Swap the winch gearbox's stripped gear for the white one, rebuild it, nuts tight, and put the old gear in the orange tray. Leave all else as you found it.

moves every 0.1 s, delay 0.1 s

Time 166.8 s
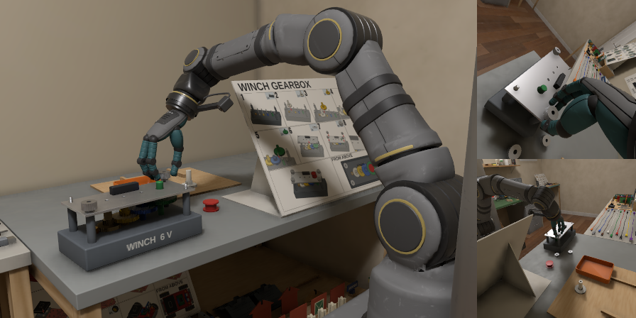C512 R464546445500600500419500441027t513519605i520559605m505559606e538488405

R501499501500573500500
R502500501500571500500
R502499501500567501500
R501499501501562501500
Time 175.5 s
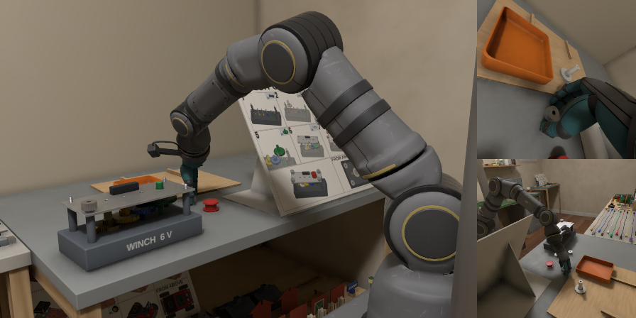C512 R472568480500600499494501600032t513517604i520561605m506561605e519494395

R496462487500502500500
R490455472500503500500
R485455459500505500500
R481460447500507500500
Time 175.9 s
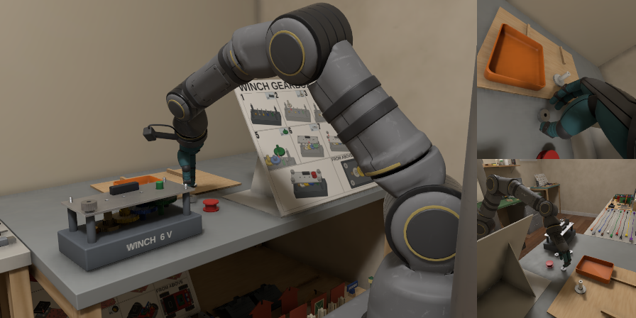C512 R470556475500600500496500600032t513517604i520561605m506561605e524489390

R478466440500507500500
R476473435500508500500
R475478433500508500500
R475483432500508499500
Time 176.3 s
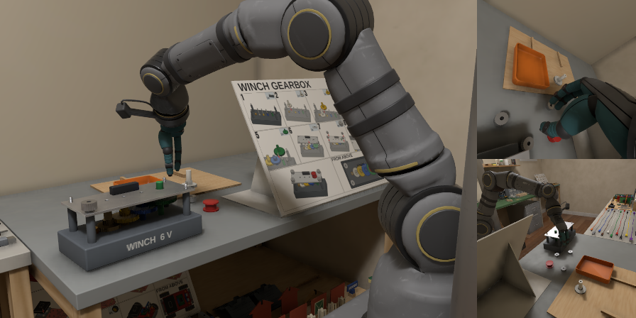C512 R463545456500600500504500600032t513517604i520561605m506561605e527486382

R475486431500508499500
R475489430500507499500
R474491430499507500500
R474494430499507500500
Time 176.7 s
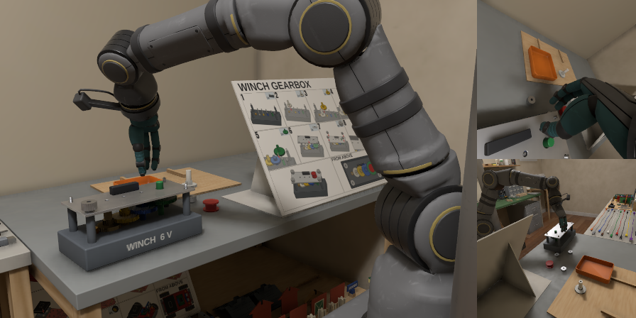C512 R455541434500600501512499599032t513517604i520561605m506561605e526486375

R475496431499508500500
R477499435
R480501442500505500500
R485503457
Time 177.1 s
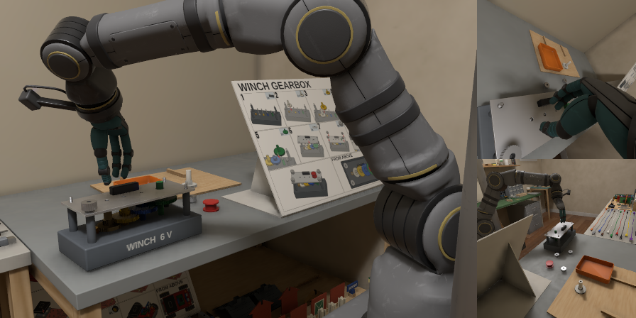C512 R448539415500600500519500598032t513517604i520561605m506561605e523489371

R490504471
R494503485
hold
R499500498
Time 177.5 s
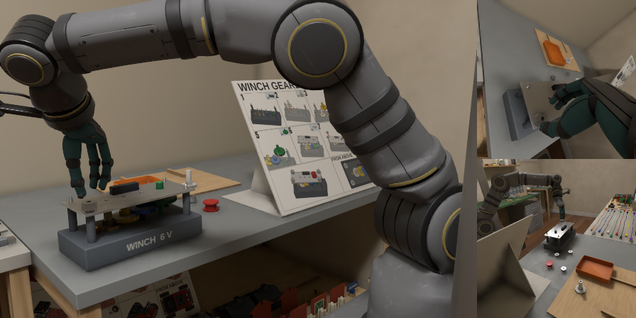C512 R444541403500600501521499598032t513517604i520561605m506561605e520492367

hold
hold
R501503501
R501506501
R502511501
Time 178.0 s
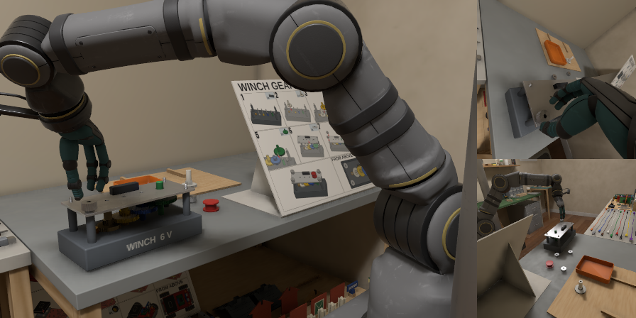C512 R444541402500600500521500598032t513517604i520561605m506561605e519492367

R501513501t500503500i500497500m500497500
R501513501i499499500m500498500
R501511501t501508499i499497500m500496499
Rt500501500i499500500m500499500
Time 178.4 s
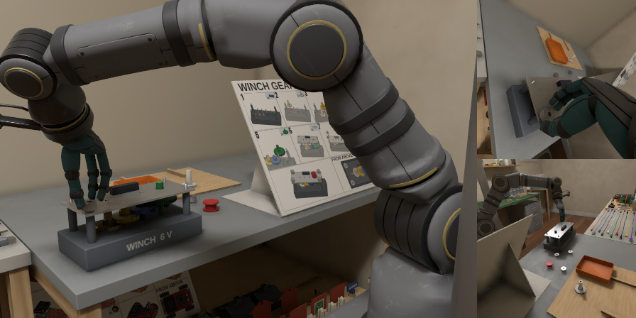C512 R444545402500600500521500598027t513520604i520560605m506559605e519492366

Rt500504499i500497499m500497499
R500501501t500508498i500495499m500495499
hold
Rt501509498i500496500m500496499
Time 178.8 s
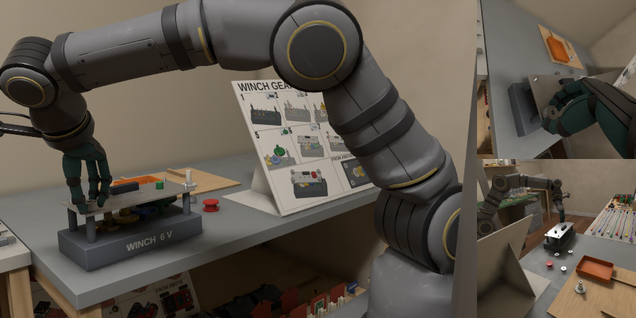C512 R444547402500600500521500598018t513524603i520556604m506555604e519492366

Rt501509498
hold
Rt501511497i499495499m499495499
hold
Rt501511497i499495499
Rt502512497
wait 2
R501500501500489500500t502514496i500494498m500495498
R501500501500475500500m500494498
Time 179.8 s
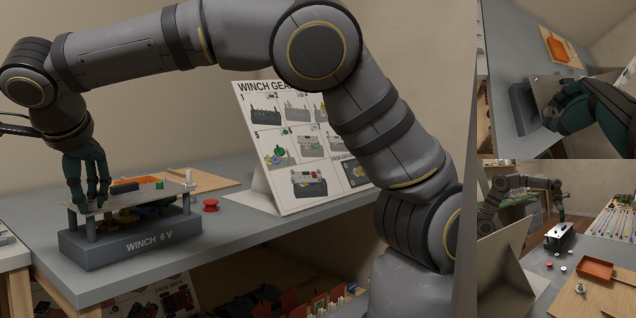C512 R444547402500600500519500598016t513525604i520554605m505553605e520492366

R501499501499455500500i499494498
R500500502499440500500t501514495
R500500501500430500500
R500500501500427500500
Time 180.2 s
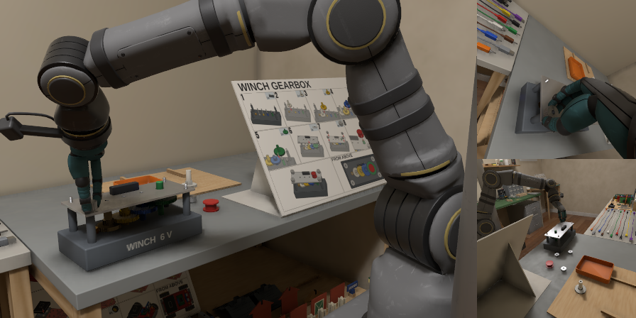C512 R444547402500600499474501596015t514525604i519554605m505552604e529486369

R501500500500430500500
R501500500500436501500
R501500500500441501500
R500500501500444501500t499513496i499493498
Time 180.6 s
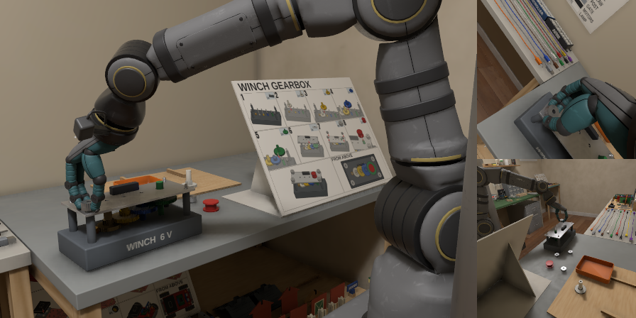C512 R445547402501600499411501545015t514527603i519555605m505553605e543480378

R500500501500445501500
R500500501500442501500
R499500501499435501500
R499500500498429501500
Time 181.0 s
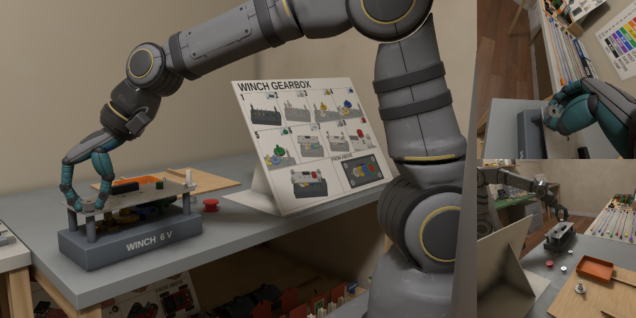C512 R445547402502600502401502484015t513527603i519555605m505554605e540481381

R499499500498425501500e450522523
R499499500498430501500
R500500500498440501500
R500500500498470501500t500507498i500497499m500497499
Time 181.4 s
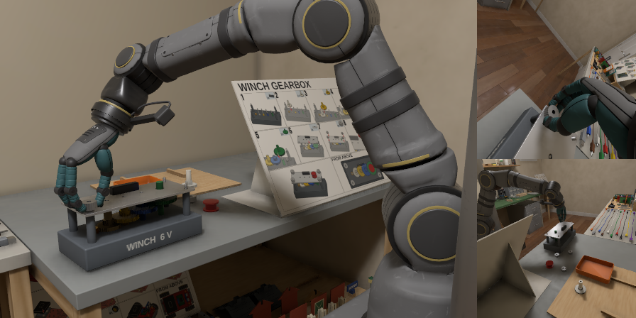C512 R444546402500600502434502425015t513526604i519554605m505553605e529486386

R501500499498510500500t500501500i500501500m500501500
R501500499499545500500t500499500i500501500
R501500499499565499500t500499500i500502500m500502500
R501499500500570500500t500499500i500503500m500503500
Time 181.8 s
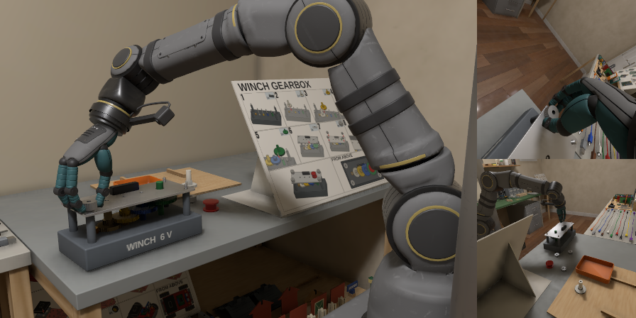C512 R444547402501600501421501438019t512523604i520556605m505555605e531485385

R501499500500567500500t500499500
R501498501500563501500i500501500m500502500
R500498500500559501500t500499500m500502500
R499498500500557502500i500499500
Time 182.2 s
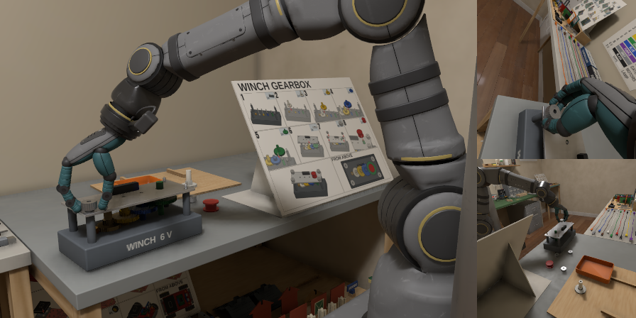C512 R445547402502600500400502505022t512523604i520558605m505557605e542480380

R499498500501556502500
R498498500501560502500
R498498502501565501500
R498498503502570501500e466512476
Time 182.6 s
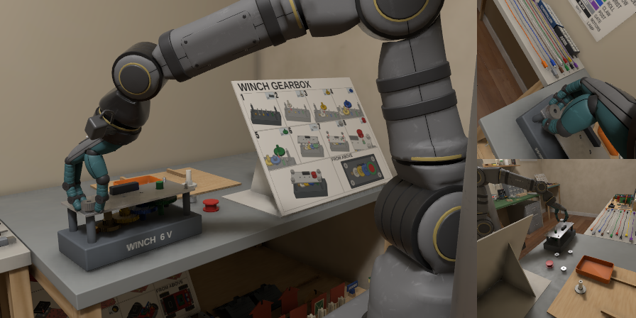C512 R445547402502600498423502564023t512522604i520557605m505558605e541480376

R499498503502574501500t500501500m501499500
R500498502503576500500t500504500i500497500m501496500
R500498500502573500500
R500499499502545500500t500499500i500497500m500496500
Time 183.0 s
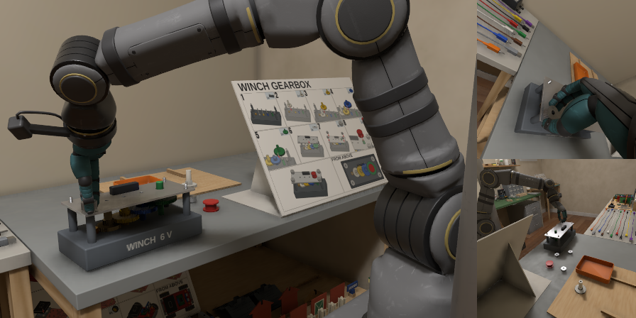C512 R444547402500600498482502598020t512523604i520556605m506556605e531485370

R500499500501510500500i500497500m500496500
R501499501501472500500i500497500m500501500
R501499501500447500500t501506499i500499500m500499499
R501500500500433500500t501513497i500497499m499496498
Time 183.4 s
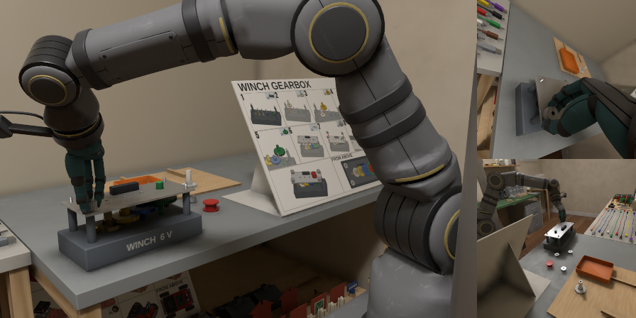C512 R444546402500600499484501599019t512522604i520553605m506554605e528486369

R501500500500427500500t502517495i499494498m499493497
R501500500500430500500
R501499500500435501500t500514496i499493498m500493498
R501499501500441501500
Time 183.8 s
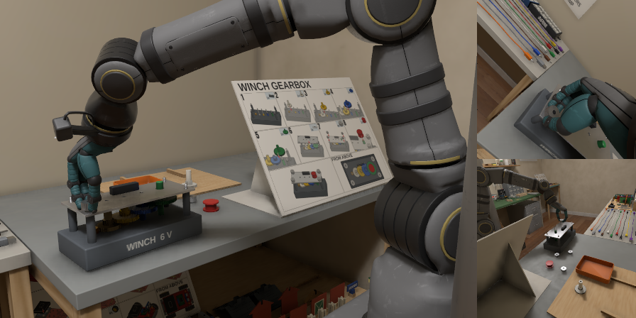C512 R444547402501600499425502567015t514526604i520554605m505553604e539481375

R501499501500444501500
R501499502500445501500m500492497
R500499502500442501500
R500499501499436501500
